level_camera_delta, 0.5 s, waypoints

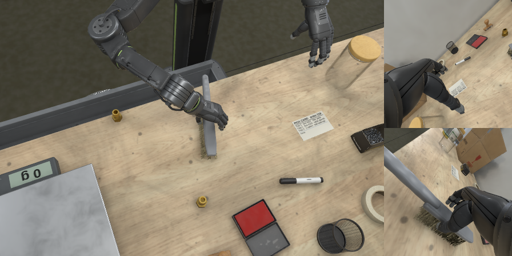R 122 820 430, 7 99 -8, 100 -6 6, 49, tips 13 9 104, 18 70 105, 4 70 105, -10 71 102, -23 72 92. L 344 594 537, 0 100 0, -40 0 92, 81, tips 13 10 103, 18 -89 104, 3 -89 105, -11 -90 102, -24 -88 86. Camera 1779, 7 89 44, 100 -8 0

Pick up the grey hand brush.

R501503501500500500501t500500500i500500500m500501500r500500500l500500500 L500500500500500500500
